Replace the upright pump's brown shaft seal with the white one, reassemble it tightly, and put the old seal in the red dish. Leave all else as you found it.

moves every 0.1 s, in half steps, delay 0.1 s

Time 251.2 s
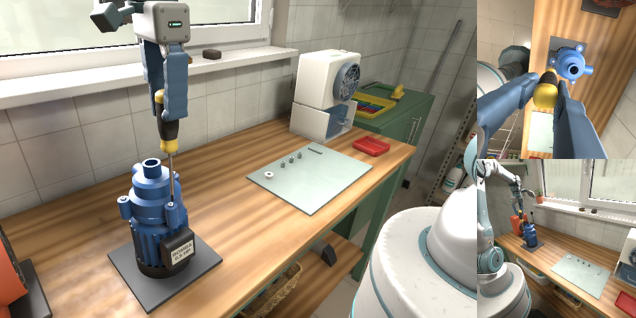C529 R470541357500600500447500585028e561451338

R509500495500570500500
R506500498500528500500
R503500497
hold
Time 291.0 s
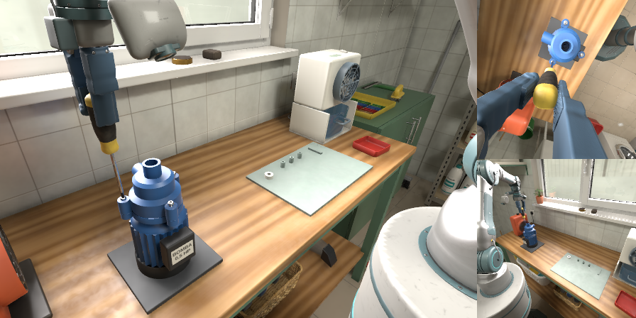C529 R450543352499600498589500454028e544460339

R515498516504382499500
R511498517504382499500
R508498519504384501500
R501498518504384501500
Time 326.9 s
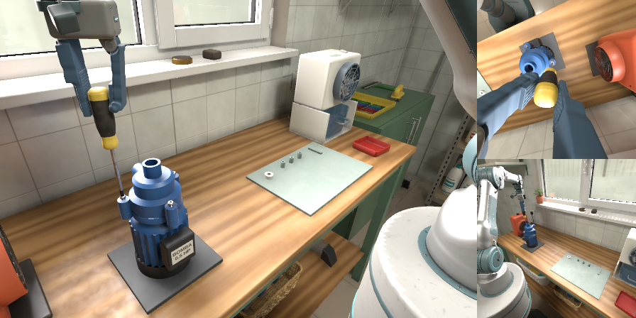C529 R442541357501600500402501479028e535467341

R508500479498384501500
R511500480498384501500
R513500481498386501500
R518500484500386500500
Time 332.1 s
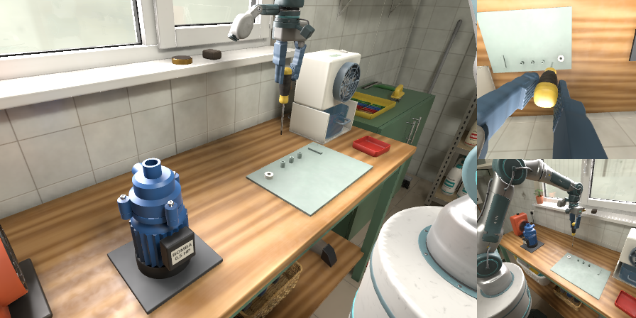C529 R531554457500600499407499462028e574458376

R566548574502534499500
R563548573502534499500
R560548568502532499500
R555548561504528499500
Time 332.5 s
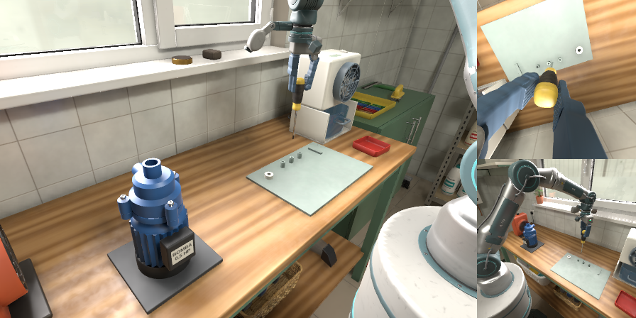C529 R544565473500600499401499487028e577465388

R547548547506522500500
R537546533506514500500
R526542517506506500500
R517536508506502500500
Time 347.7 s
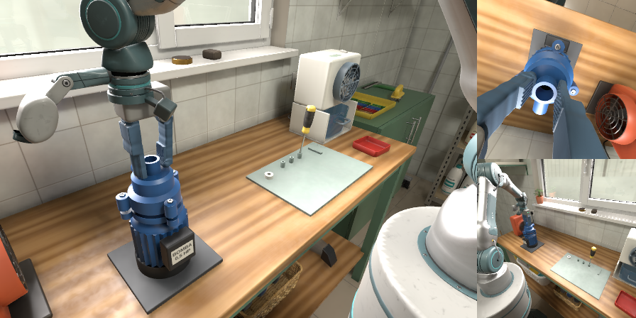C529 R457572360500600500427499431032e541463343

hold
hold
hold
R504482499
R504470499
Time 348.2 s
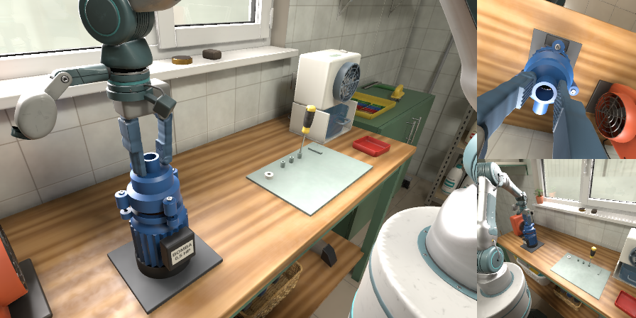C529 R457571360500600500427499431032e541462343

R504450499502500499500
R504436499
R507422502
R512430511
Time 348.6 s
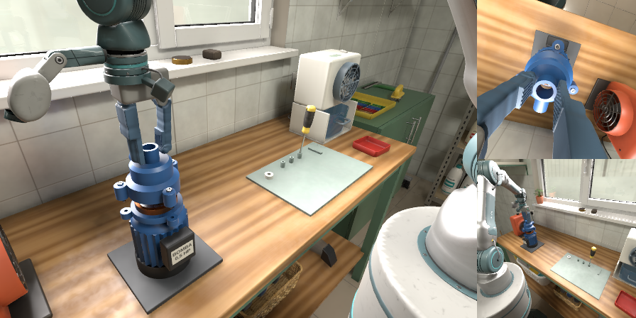C529 R457562360500600500427500431034e544461342

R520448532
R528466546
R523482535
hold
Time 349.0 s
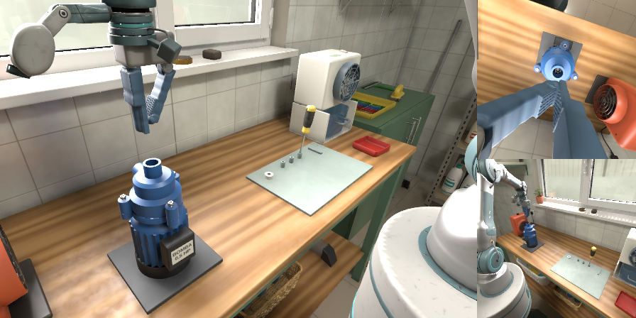C529 R460551366500600500427500431000e549458343

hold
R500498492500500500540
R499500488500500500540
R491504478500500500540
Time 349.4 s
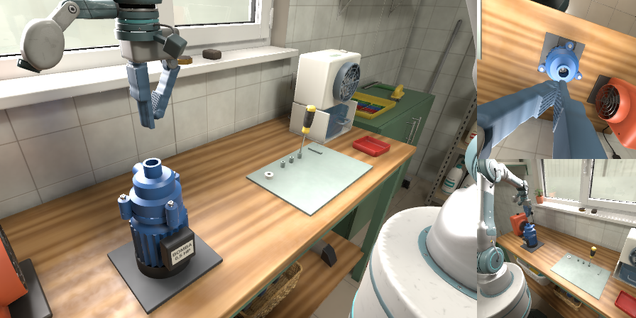C529 R461551367500600500427500431000e549457344

R487512469500500500540
R486522467500500500526
R489530470
R494534481
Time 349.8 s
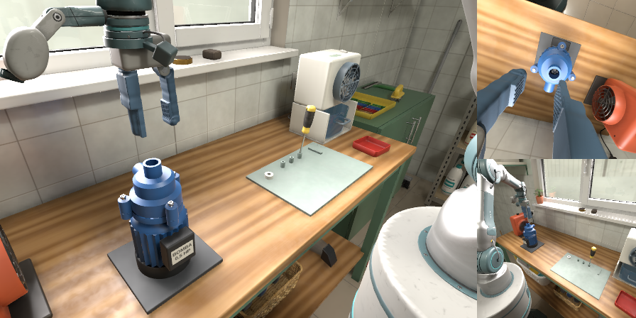C529 R458554361500600500427500431050e546459342

R497534490
R501528496
R503518497
R504506499
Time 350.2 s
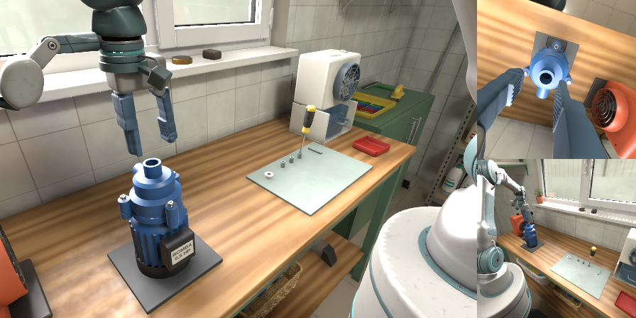C529 R457561360500600500427500431050e544461342

R504500499
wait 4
R502496499
hold
hold
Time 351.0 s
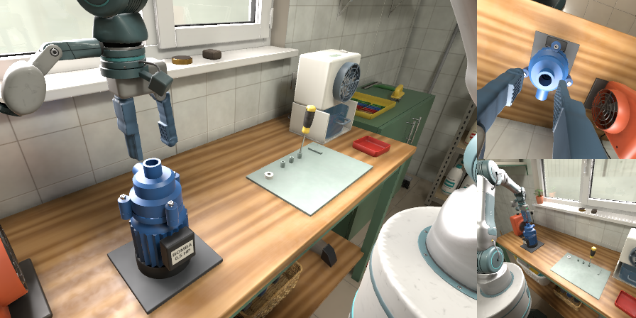C529 R457562360500600500427500431050e543461342

R504496499
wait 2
R504508499501500502497
R504518499
R504530501
R504536501
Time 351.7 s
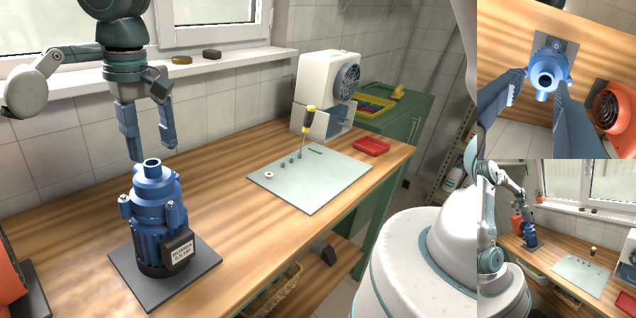C529 R457564360500600500427500431047e543461342

R504536501500498500500
R504530499
R504520499
R504512499
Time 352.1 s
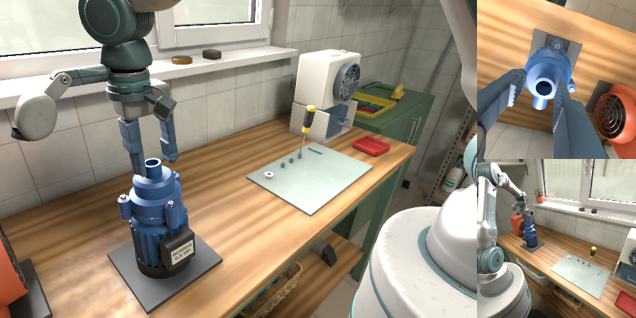C529 R457572360500600500428500431047e540463343

R504506501
R504504501
hold
hold
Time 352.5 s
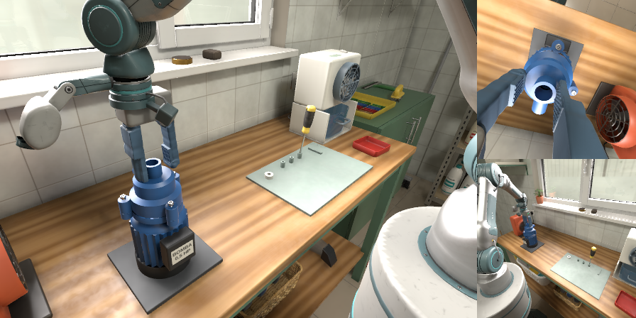C529 R457574360500600500428500431047e540463343

R502500499500500500460
R502500499500500500460
R502500499500500500460
R502500499500500500465
hold
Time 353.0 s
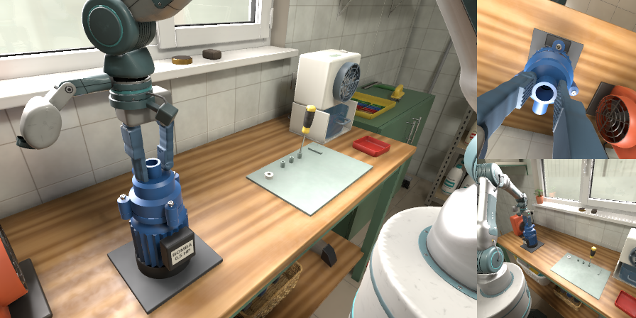C529 R457574360500600500428500431032e540464343

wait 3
R501498498
R501494498
R501490498
R503486497
R504484499
hold
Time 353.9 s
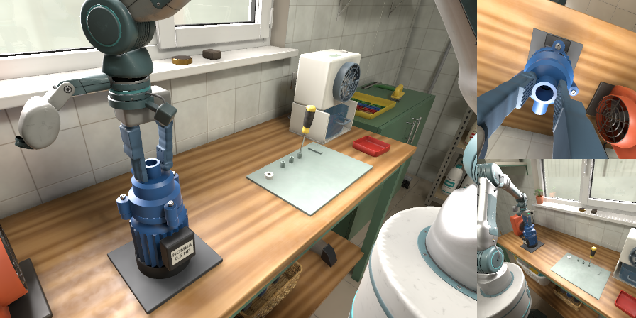C529 R457574360500600499428500431032e540463343

hold
hold
hold
R504486499
R504482499
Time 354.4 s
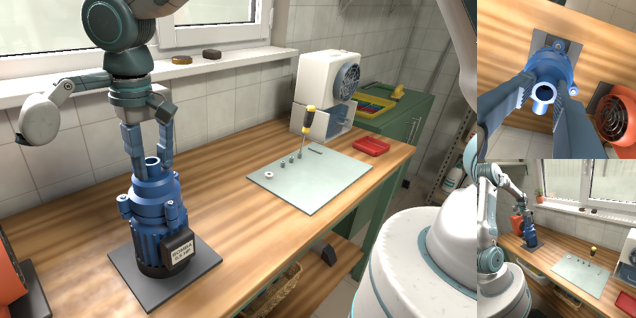C529 R457573360500600499428499431032e540463343

R503480497
R504478499
R504480499
hold
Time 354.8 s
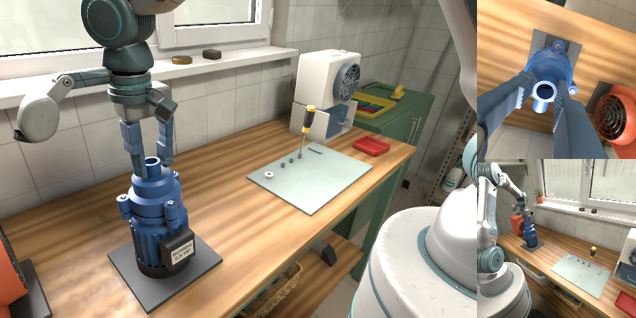C529 R457571360500600499428499431032e541463343

hold
R502490499
R502492499
R504496499
R504500499
R504502499
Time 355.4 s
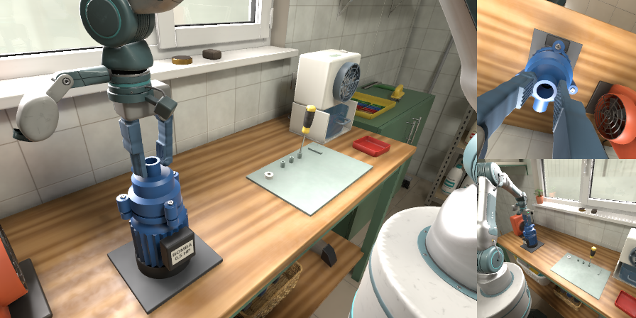C529 R457571360500600500428499431032e541463343

R504500499
hold
hold
R504498499502500499515
hold
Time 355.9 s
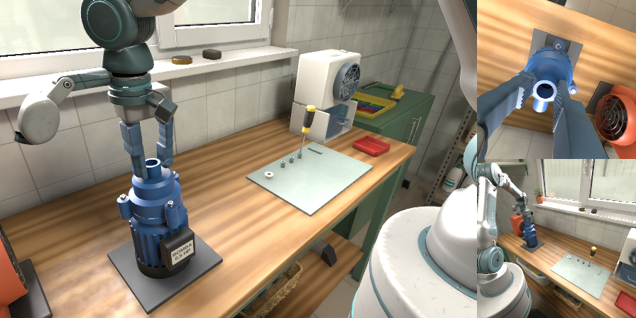C529 R457572360500600500428500431032e541463343

hold
R504498499500500500500
hold
hold
R501492498500500500506
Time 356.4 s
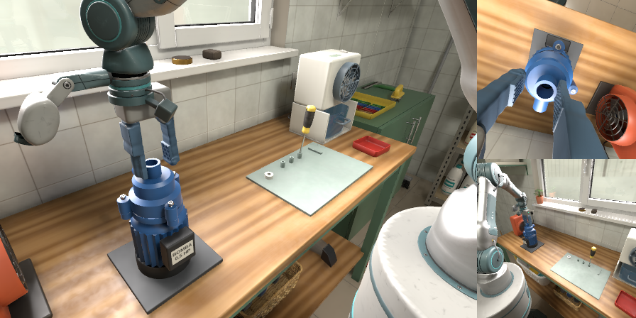C529 R457572360500600500428500431047e541463343

R501484498
R504470501500502500500
R513458509
R526456524500504500500
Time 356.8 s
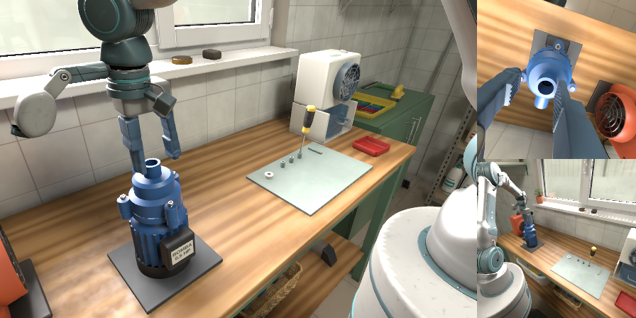C529 R458568361500600500427500431053e543462343

R540460544500508500500
R554476563500512500500
R564492575500514500500
R570500582500516500500
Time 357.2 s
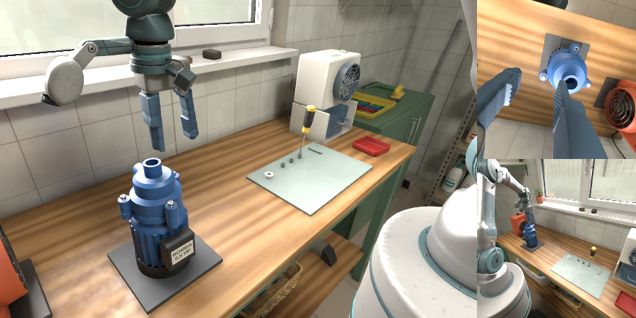C529 R467563373500600500422500437053e550457346

R572500583500516500500
R574502582502516499500
R572502583502514499500
R573502585502514499500
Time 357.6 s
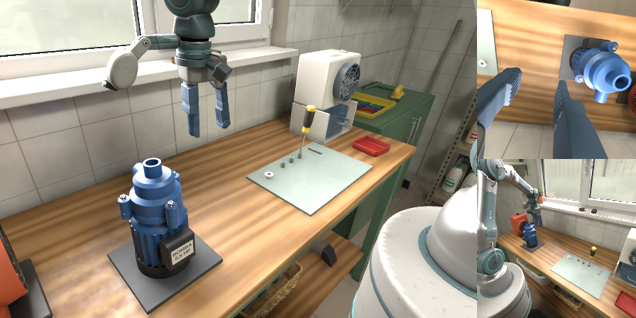C529 R482563391499600500416499446053e558455352

R573502585502516499500
R573502585502516499500
R572502583501516498500
R572502583501516498500
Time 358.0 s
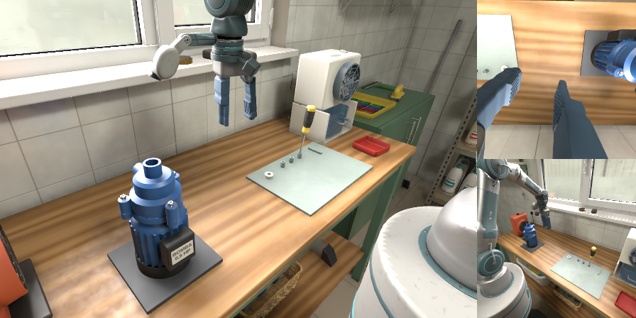C529 R495564406499600500411499455053e563454356

R572502583502516499500
R575502584502514499500
R575502584502514499500
R571504585501516498500
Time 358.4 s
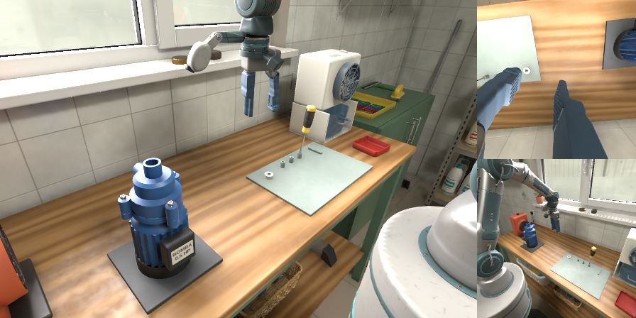C529 R510565424499600500406499465053e567454362

R569506586501516498500
R567508587502516499500
R569510586502516499500
R567512587502516499500
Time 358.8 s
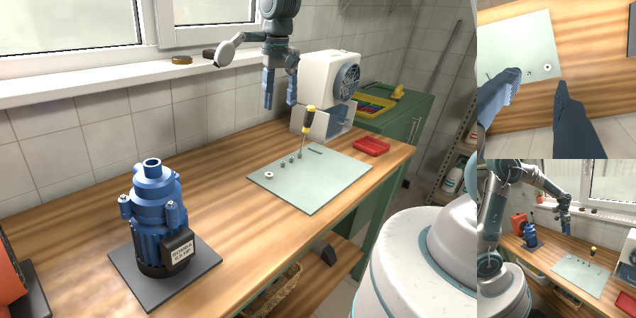C529 R525567445499600500403499477053e572458374

R567514587502516499500
R565512587502516499500
R565512587502514499500
R565512587502516499500
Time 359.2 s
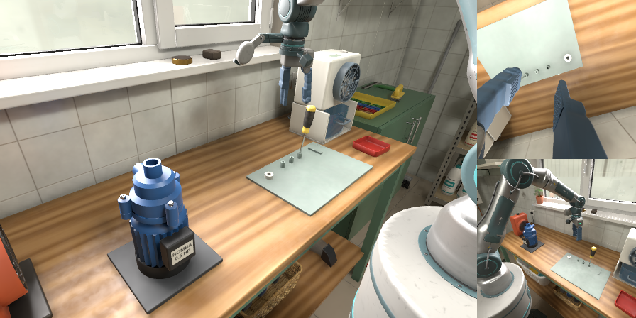C529 R539571463499600500401499488053e575463385

R567512585502516499500
R560510576502514499500
R550510564502512499500
R534506546502508499500
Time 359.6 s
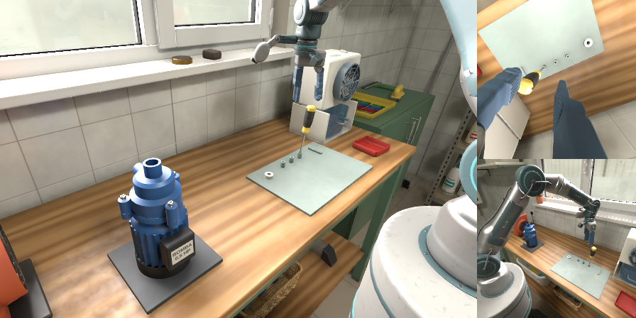C529 R550573478499600500400499498053e578469394

R523502529501506498500
R510498512
hold
hold
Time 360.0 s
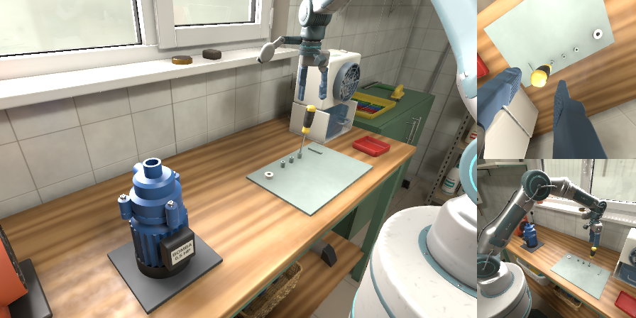C529 R554574484500600500400500501053e579473399

hold
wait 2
R499498496
R497498497
hold
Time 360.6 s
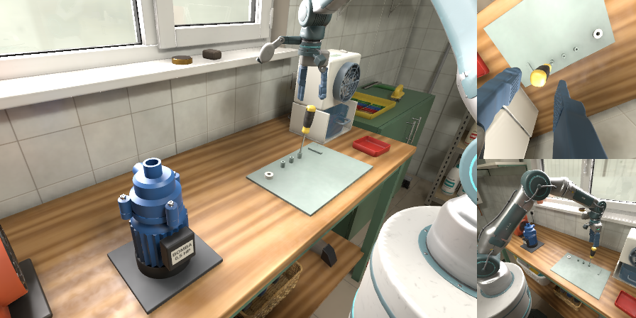C529 R554574484500600500400500501053e579473398

R499498498
hold
hold
R508502500499500504500
R516510504497500509500
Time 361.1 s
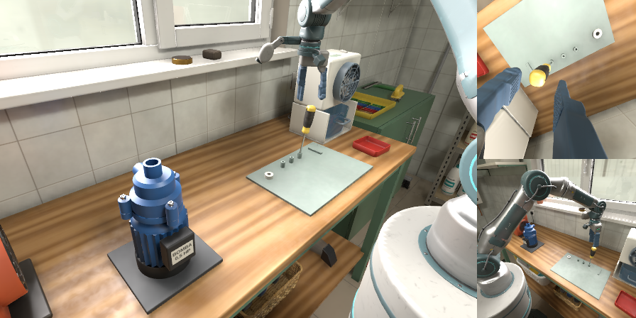C529 R553574484500600500400500501053e579473399

R523524506493500512500
R523538508493500512500
R514550504495500510500
R506556498
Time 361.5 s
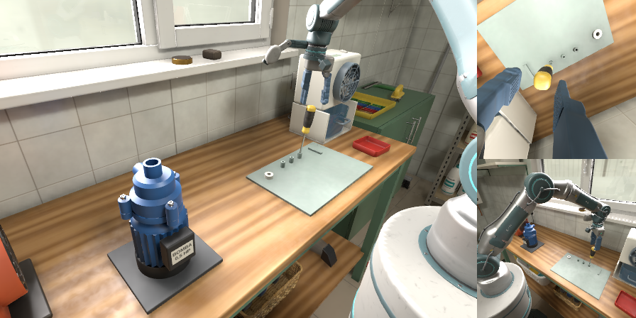C529 R557579485493600496400493501053e583476402

R500552494501500502500
R501540496
R503524497
R503510497500500500500
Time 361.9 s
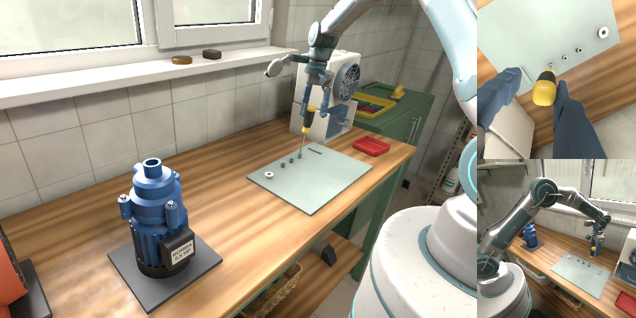C529 R558590485490599495400490501053e583479406

R501502498
hold
hold
hold
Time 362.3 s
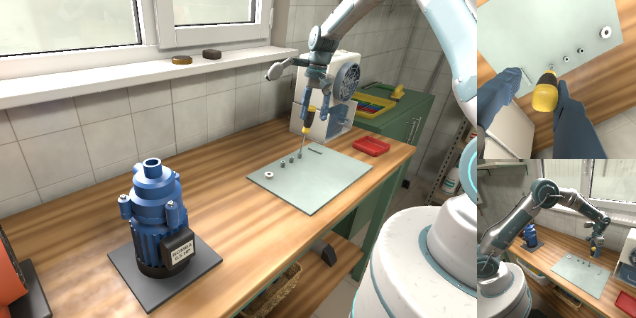C529 R558592485490599495400490501053e583480407

R499496498500500500460
R499496498500500500460
R499496498500500500460
R499498496500500500470
hold
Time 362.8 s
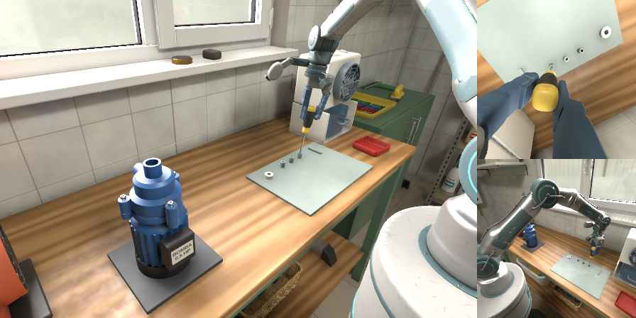C529 R558592485490599495400490501028e583480407

hold
hold
hold
R501492498
R501486498
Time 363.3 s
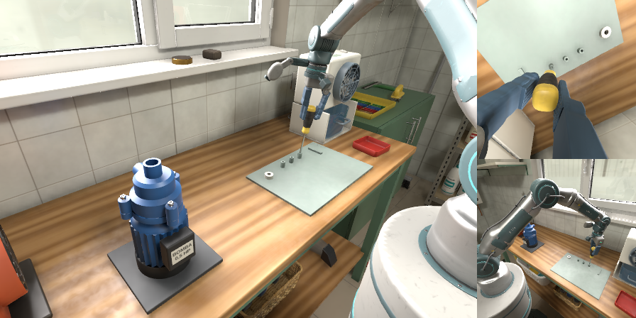C529 R558592485490599495400490501028e583480406

R501472498
R498462494502504499500
R488448487503508495500
R474438476503514491500
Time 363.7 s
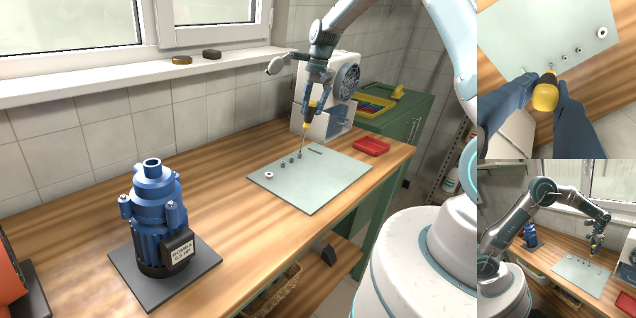C529 R558587485490599496401490503028e583478405

R458426462503522489500
R448422451503528489500
R441420442503532491500
R440420438503532495500
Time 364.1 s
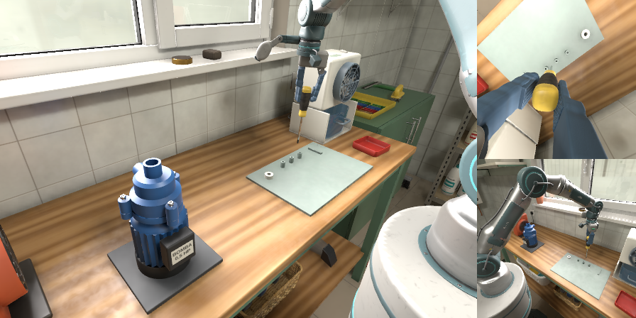C529 R549572477498600499402498520028e579470395

R441422434501532498500
R440422432500532500500
R440422430498532501500
R440422432499532502500
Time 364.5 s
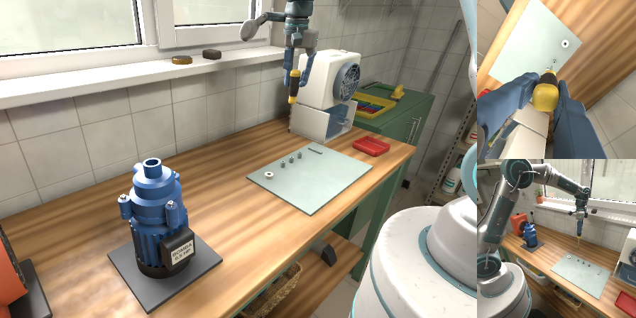C529 R536556464500600501409500542028e576461382

R442426430499532502500
R439430428498534501500
R436438423498534501500
R433448420500534500500
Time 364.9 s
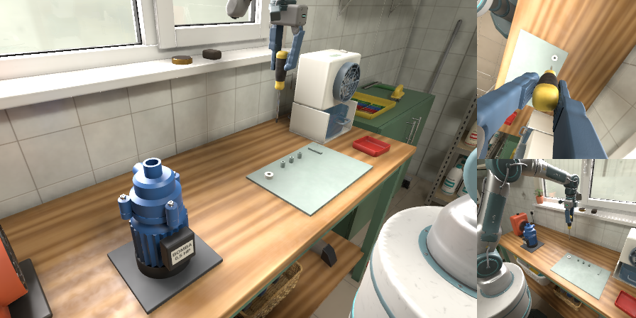C529 R524541449500600500422500563028e574456371

R431456416501536502500
R431460416501536502500
R431462414499536502500
R431462414498536501500
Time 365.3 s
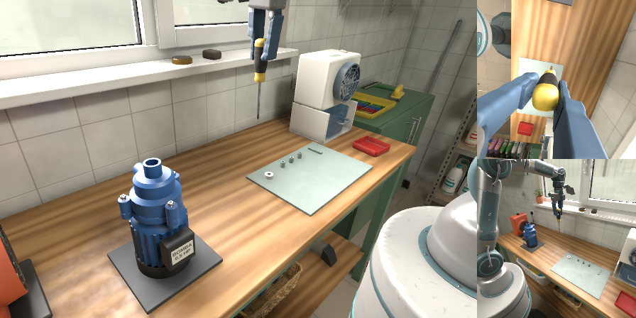C529 R507532430500600501444499583028e572452360

R429466415498538501500
R430472412499538502500
R430482410499538502500
R430488410499538502500
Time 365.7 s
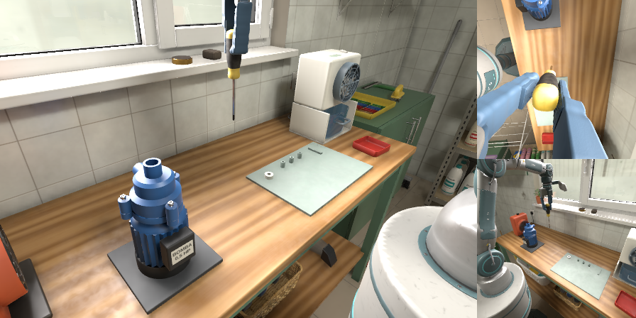C529 R492526412500600501469499595028e568451354

R430496410498538501500
R430502412498536501500
R436510417498532501500
R443518427499528502500
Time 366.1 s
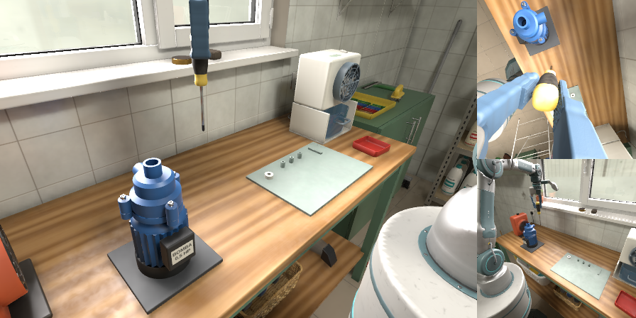C529 R478527396500600501492500600028e563452351

R456524444499518502500
R469526459499510502500
R482524474
R492516486
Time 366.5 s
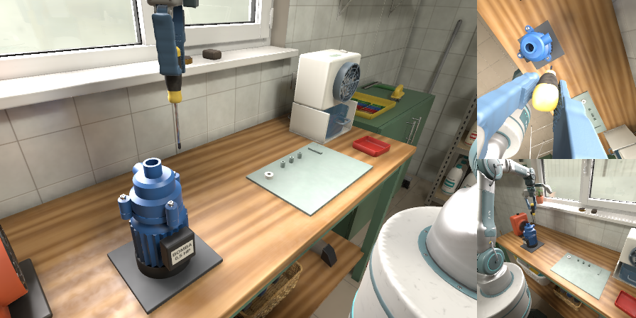C529 R469533385500600500504500600028e557455348

R500504492500500500500
R503498497
hold
hold
hold
